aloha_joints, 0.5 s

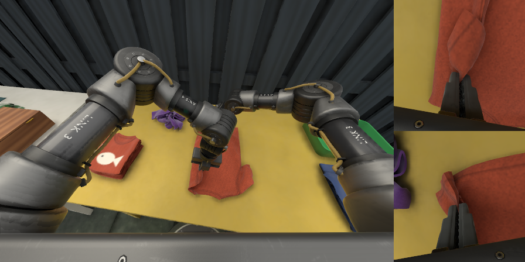R joints 87 17 -110 82 -39 -7 -22, 635 -42 846, 31 39 -87, 0 -91 -41, 2. L joints 100 -15 -115 103 -69 6 18, 380 -24 866, 2 15 -99, -14 -98 -15, 3. Torso joints 725. Base. Camera 127 -1 1417, 65 0 -76, 0 -100 0
[1.745, -0.264, -2.009, 1.801, -1.211, 0.108, 0.319, 0.03, 1.516, 0.295, -1.926, 1.438, -0.687, -0.131, -0.380, 0.02, 0.725, 0.000, 0.000, 0.000]

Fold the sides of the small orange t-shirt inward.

[1.693, -0.370, -2.059, 1.664, -1.232, 0.133, 0.292, 0.00, 1.450, 0.374, -1.912, 1.429, -0.563, -0.059, -0.482, 0.00, 0.725, 0.000, 0.000, 0.000]
